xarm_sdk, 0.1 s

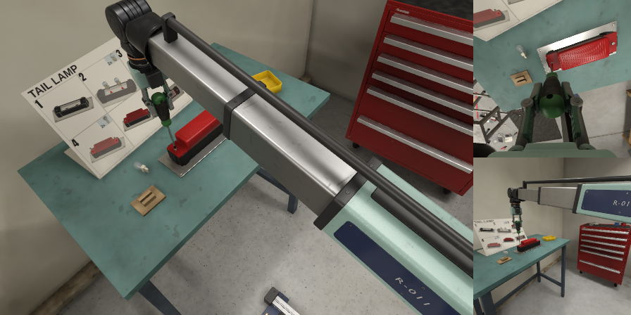R 857 -45 222, 0 0 -100, -27 -96 0, 32. Base. Camera 298 238 733, 46 -43 -78, -74 -67 -7
arm.set_servo_cartesian([857.3, -44.7, 221.5, -180.0, 0.0, -15.5])
arm.set_gripper_position(287)
base.move(0.0, 0.0, 0.0)

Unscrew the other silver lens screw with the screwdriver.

arm.set_servo_cartesian([857.2, -44.2, 224.2, -180.0, 0.0, -32.2])
arm.set_gripper_position(162)
base.move(-0.1, 0.0, 0.0)
